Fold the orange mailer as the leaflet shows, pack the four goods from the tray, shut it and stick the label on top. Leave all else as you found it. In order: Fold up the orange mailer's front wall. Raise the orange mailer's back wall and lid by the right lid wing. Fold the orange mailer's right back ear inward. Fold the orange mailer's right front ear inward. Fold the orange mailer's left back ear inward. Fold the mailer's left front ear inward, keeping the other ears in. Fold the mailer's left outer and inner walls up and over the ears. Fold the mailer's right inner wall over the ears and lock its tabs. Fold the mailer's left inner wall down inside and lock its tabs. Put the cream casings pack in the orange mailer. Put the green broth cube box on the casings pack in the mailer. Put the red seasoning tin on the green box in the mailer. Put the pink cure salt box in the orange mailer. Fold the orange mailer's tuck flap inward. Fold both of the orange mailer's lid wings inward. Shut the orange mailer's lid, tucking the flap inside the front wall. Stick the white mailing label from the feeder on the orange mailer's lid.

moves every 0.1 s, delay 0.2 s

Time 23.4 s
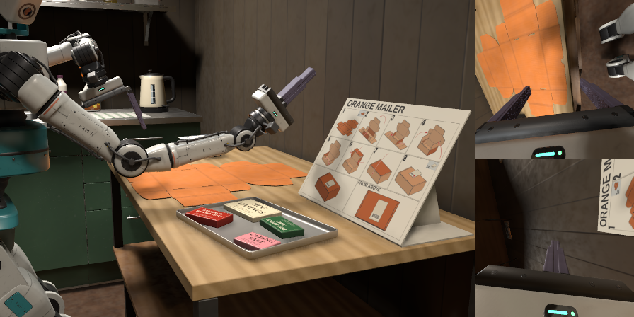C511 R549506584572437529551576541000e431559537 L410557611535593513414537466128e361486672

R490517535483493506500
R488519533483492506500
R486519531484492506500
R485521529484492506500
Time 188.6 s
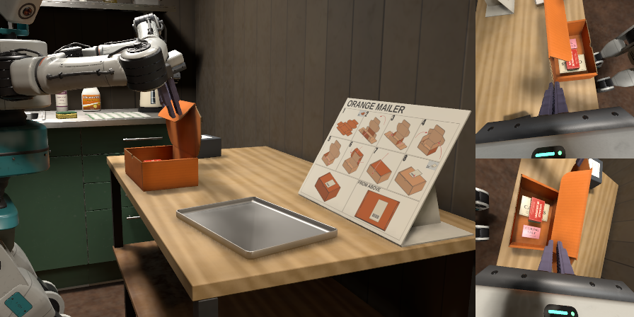C511 R454537591519589541584463540010e449503493 L437544660521588458411500455002e348496685

R531483471502507515509
R529484478502508517500
R526490484502508516500
R520500494502507515500
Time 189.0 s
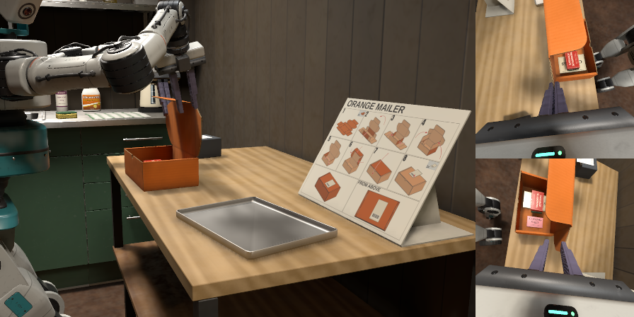C511 R466530578504590543593481531031e445503484 L437544660521588458410500456002e348496685

R514509502502507514500
R507509504501505509500
R503504502
hold
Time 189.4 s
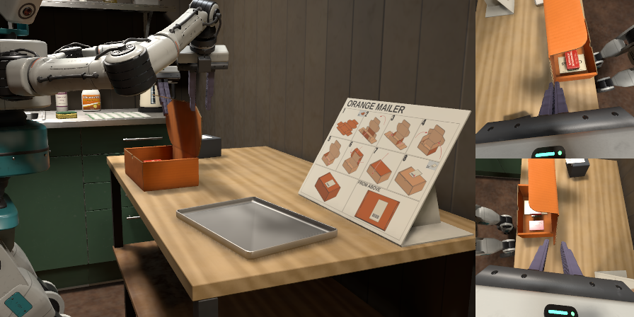C511 R473532577490588546598499522031e446505487 L437544660521588458410500456002e348496685

R501501500500500500500
hold
R500500500
R499502501
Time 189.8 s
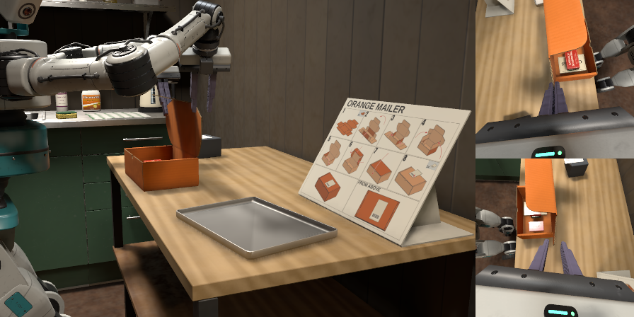C511 R473532577490588546598500522031e446505487 L437544660521588458410500456002e348496685

R495513505501499499500
R493525509501498498500
R494528512
R497524513
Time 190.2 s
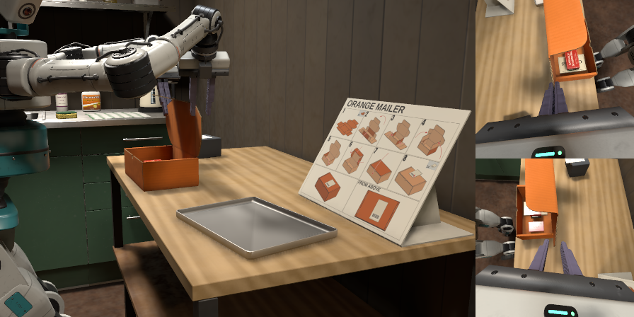C511 R471538579491588546597498523031e446507486 L437544660521588458410500456002e348496685

R499514508
R500505503
hold
R500500500500499500469
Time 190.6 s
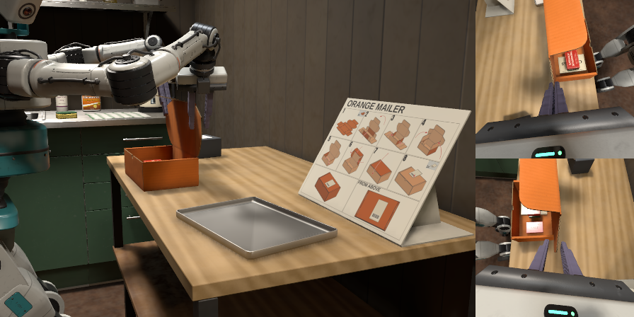C511 R470544583491588546597498524031e446510487 L437544660521588458410500456002e348496685

hold
R500499500500500500500
hold
R500500500
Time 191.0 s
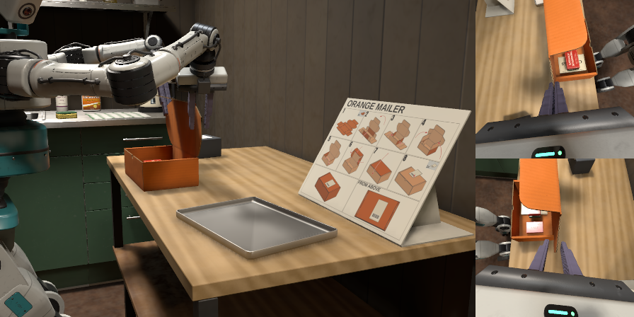C511 R470544583490588546597498524014e446510487 L437544660521588458410500456002e348496685

hold
hold
hold
R502500501500497499500 L498500499500493499500
R502500502500496499500 L494500497501486498500
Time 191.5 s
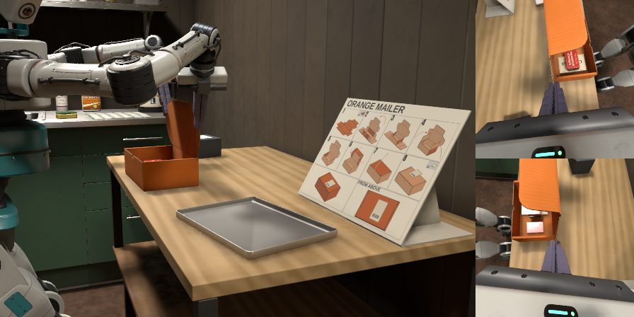C511 R470544582490588546597498524002e447510487 L437544660521588458410501456002e348496685

R498500501501504499500 L492500495501483498500
R492500499501513498500 L491500493500482498500e474493510
R489500497502518498500 L491500492500482497500
R489500498502519499500 L492500492500482497500
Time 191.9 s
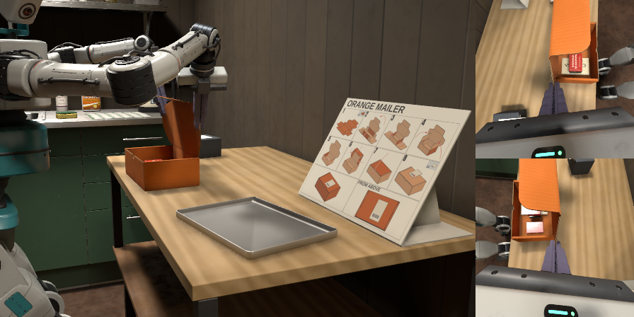C511 R470544583495588548598496518002e445510485 L434544659534588466424504435002e337495690

R489500499502519499500e493495487 L493500492500482498500
R490501501502518499500e495494490 L494501492499482498500
R493501504502518499500 L497501494499482497500
R496501508502518499500 L500501497499482497500
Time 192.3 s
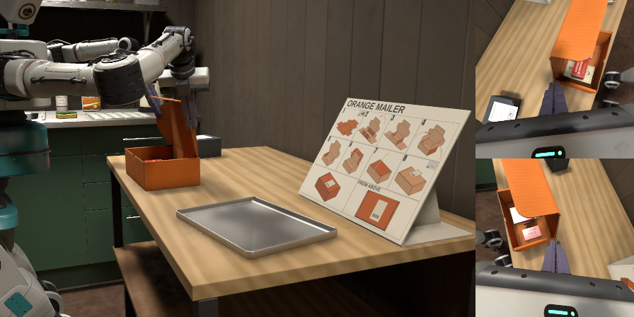C511 R465545582511586550599493489002e442509478 L430545655546586477445507417002e328493693

R498501510502518499500 L503501499499481497500
R499501511502517499500 L504501499499481497500
R499501512503517499500 L505501499499482497500
R499502512503518499500 L505501499499482496500
